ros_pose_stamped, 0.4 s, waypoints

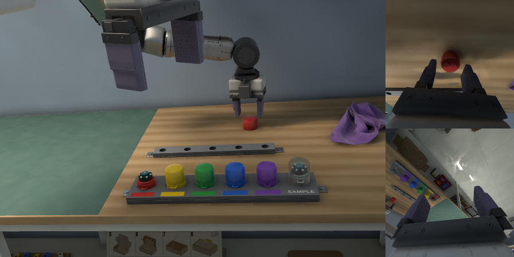R 446 49 382, 0 0 -100, 0 -100 0, 94. L 204 659 52, 0 -1 -100, 95 31 0, 54. Base. Camera 752 -289 500, -57 71 -41, 80 58 -11
right_pose: {position: {x: 0.4462, y: 0.0494, z: 0.3824}, orientation: {x: 1.000, y: 0.000, z: 0.000, w: 0.000}}
right_gripper: {position: 0.0940}
left_pose: {position: {x: 0.2039, y: 0.6588, z: 0.0518}, orientation: {x: 0.589, y: 0.808, z: -0.002, w: 0.001}}
left_gripper: {position: 0.0541}
base: {forward: 0.0000, left: 0.0000, turn_left: 0.000}

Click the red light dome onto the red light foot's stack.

right_pose: {position: {x: 0.4465, y: 0.0495, z: 0.3824}, orientation: {x: 1.000, y: 0.000, z: 0.000, w: 0.000}}
left_pose: {position: {x: 0.2048, y: 0.6606, z: 0.0231}, orientation: {x: 0.589, y: 0.808, z: -0.002, w: 0.000}}
base: {forward: 0.0000, left: -0.0001, turn_left: 0.000}
